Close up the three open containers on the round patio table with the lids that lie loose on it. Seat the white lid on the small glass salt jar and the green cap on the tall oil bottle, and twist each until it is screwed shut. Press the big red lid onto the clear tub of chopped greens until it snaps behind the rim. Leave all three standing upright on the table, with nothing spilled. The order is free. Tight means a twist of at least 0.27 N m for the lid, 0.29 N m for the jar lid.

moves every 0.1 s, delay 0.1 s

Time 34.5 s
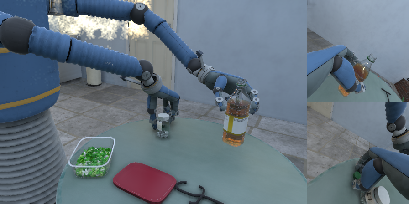C522 R513623500500600500570500572049t526537698i542612700m511612700r482565606e399518434 L587590467495545411400500505091t527484698i542367700m511367700r481435607e482503581

R497500499t500512500m500489500 Lt500501500i500499500m500500499
Rt500502499m500494499 Lt500492499i500502500m500503499r500500497
Rt500505498i500496498m500498498 Lt501482498i499507499m500508498r500500495
Rt501514495i499492497m500494496r500500496 Lt501476497i499512499m500512498r500500495
Rt502524493i498489496m499491496r500500495 Lr500500495
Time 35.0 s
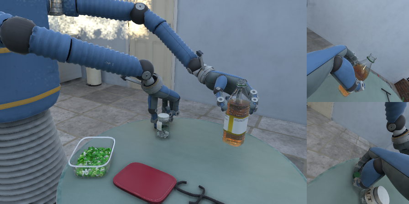C522 R513623500499600500570501572029t526545698i542599700m511599700r482565606e399519435 L587590467496545411400500505079t527478698i542373700m511372700r481435604e482503581

Rt503526493i498489497m499490496r500500495 Lt501475496i499514498m499514497r500500495
Rr500500495 Lr500499495
Rr500500495 Lr500499496
Rr500501495 Lt502475497i499513499r500499496
Rt502524493r500501496 Lr500499496
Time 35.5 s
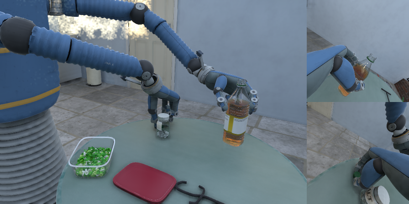C522 R513623499500600500570500572025t526547698i542598700m510598699r482565598e399519435 L587590467496545411400500505076t526477698i542375699m511374699r481434596e482503581

Rr500501496
R497497500r500501496 Lr500498497
R497490500
R497480500500499499500i498488496r500502498e500498502
R496463500499498498500e502486493 L496498501
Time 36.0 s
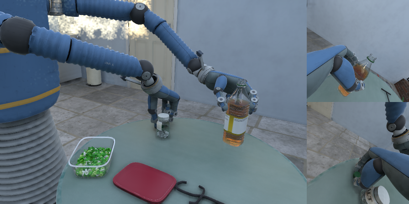C522 R512623500500600500570500572025t526547698i542599700m510598699r482567592e399518434 L588590467496545411400500505076t527477698i542375700m511375699r481432591e482503581

R494449498499496498500r500502499e502477487 L496497501
R490438496499495498500e501468480 L496491501
R487433491499494498500e498465475 L496484501
R484433483499493498500 L492477499
R482435475499492498500 L486472497e501486505
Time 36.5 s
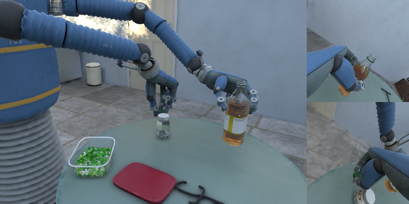C522 R511605499504600498566499575025t526547698i542598699m510598699r482569590e398505423 L587590467495546411400500505076t525477698i541375700m510375699r481432591e482502582

R481442467499492498500 L475472493e500489515
R481448462499492498500 L464475490e499491521
R483456460499493499500 L457479488499501500500
R484463460499493499500 L456481486
R485467461499494500500 L456484486t506475497r500499499
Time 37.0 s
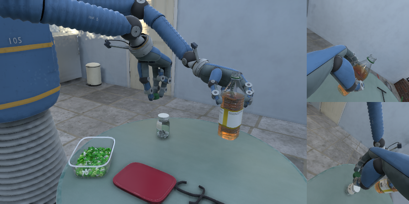C522 R504582486510599497557497582025t526547698i542598699m510598699r482569590e391490404 L579581465496546411400499504076t524477698i541376700m510374699r481432591e482496592

R484466457499494499500e485499474 L451484483500502498500e501466488
R482463452499493499500 L445483480e501464484
R480458449499493498500 L439483477e501468481
R479455448500493498500 L438487477e500477484
R479453450500493498500 L438490478e500484484
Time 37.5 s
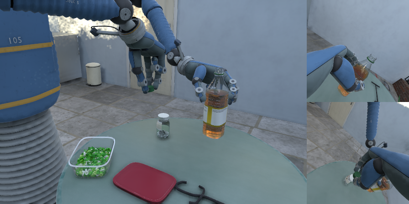C522 R497567468514599497549496587025t526547698i542598699m510598699r482569590e381486389 L561577460498546411400501502076t525477698i541376700m510375699r481431590e482479590

R480452452499493499500 L440494479e500489484
R481452454499494499500 L441497479e500492483
R481455457499494500500 L441500479e501498480
R484463464499496500500 L441503480e501500478
R488472472500497500500 L442504480e501503477
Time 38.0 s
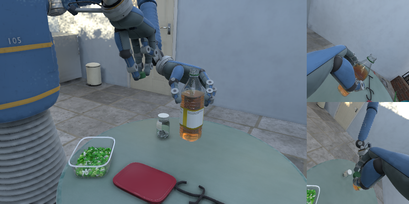C522 R489548449519598498541494591025t526547698i542598699m510598699r482569590e369481376 L536576453498546411400501503076t526477698i541376700m510375699r481431590e481470584

R493485483 L442507480e502508476
R496492492 L444509481e502511474
L449510483e502513474
R498499500499500501500 L456510485e501515474
L466511489e501517479
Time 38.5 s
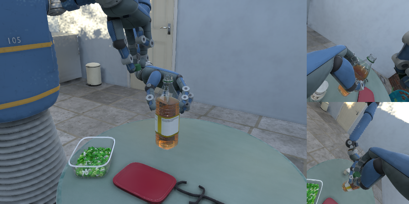C522 R487541442519598499538494592025t526547698i542598699m510598699r482569590e366479373 L513581446497546411400501503076t526477698i541375700m510375699r481431590e481470574

R499498499 L477510492e501517484
R506500499 L487511495e502518490
R515503499 L494511498
R525507499 L497511499
R531510498 L499510501
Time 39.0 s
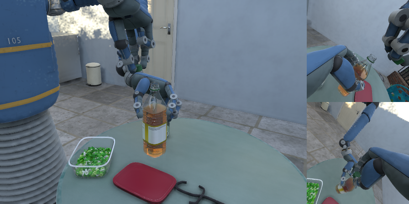C522 R488542442519598498538495592025t526547698i542598699m510598699r482569590e368479375 L504587442496546411400500504076t526477698i541376700m510375699r481431590e481476569

R531513498 L498507501
R526515498
R517516499
R508516499
R501512499
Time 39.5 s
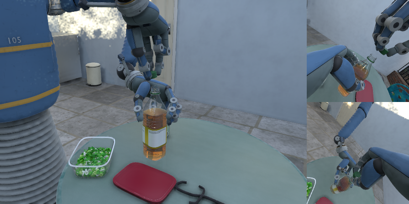C522 R501548441517598499538495592025t526547698i542598699m510598699r482569590e377483384 L504590443496545411400500505076t527477698i541375700m511375699r481431590e481478568

R498507499
hold
hold
hold
hold
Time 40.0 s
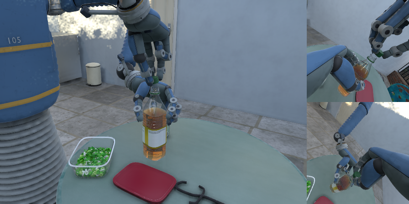C522 R501551441519598498538495592025t526547698i542598699m510598699r482569590e377484384 L504590443496545411400501505076t527477698i541375700m511375699r481431590e481478568

R499503499
R499508498
R499511498
R498508499
R499504499
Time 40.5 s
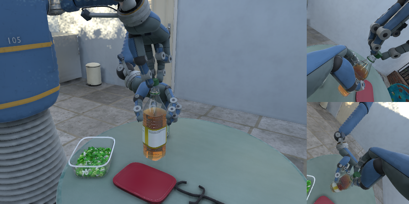C522 R502554440519598498538495592025t526547698i542598699m510598699r482569590e377485384 L504590443496545411400501505076t527477698i542375700m511375699r481431590e481478568

R500501499e506510508
R501500499
R502499500
R503498500500500502500
R503498500500500504500
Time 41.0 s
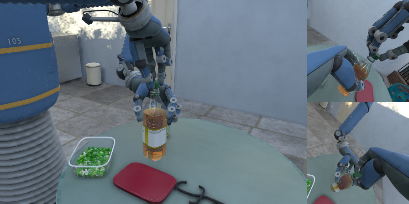C522 R502556440519598498538495592025t526547698i542598699m510598699r482569590e378487385 L504590443496545411400501505076t527477698i542375700m511375699r481431590e481478568

R503499499500500507500
R503500499500500509500
R503500499500500511500
R501500500500501511500
R499499501500501509500
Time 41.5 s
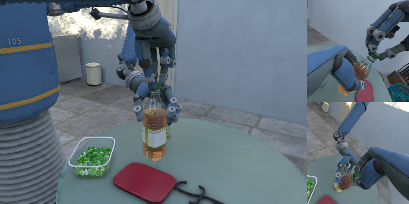C522 R504556440509600500538497592025t526547698i542598699m510598699r482569590e385487394 L504590443496545411400500505076t528477698i542375700m511375699r481431590e481478568

R497499501499501506500
Lt501475496m500512498
hold
hold
Rt501524493i498487496m500491497
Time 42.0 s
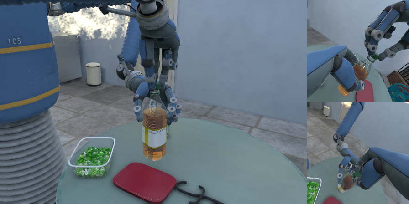C522 R504556440499600500539500592025t526547698i542598699m510598699r482569590e390487402 L504590443496545411400501505076t527477698i542375700m511375700r481431590e481478568

hold
hold
R497502499
R497505499500501500500
R497505499500507500500
